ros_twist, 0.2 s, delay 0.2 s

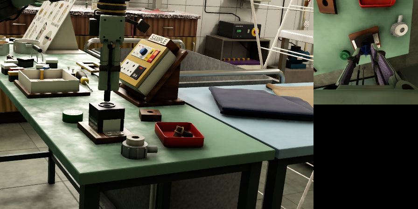R 723 -159 928, 0 0 -100, -28 -96 0, 27. Base. Camera 317 -1175 1167, 45 86 -25, 89 -45 8

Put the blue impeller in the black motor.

twist: {linear: {x: 0.005, y: -0.004, z: -0.016}, angular: {x: 0.00, y: 0.00, z: 0.00}}
gripper: {position: 0.023}
cmd_vel: {linear: {x: 0.000, y: 0.000}, angular: {z: 0.00}}
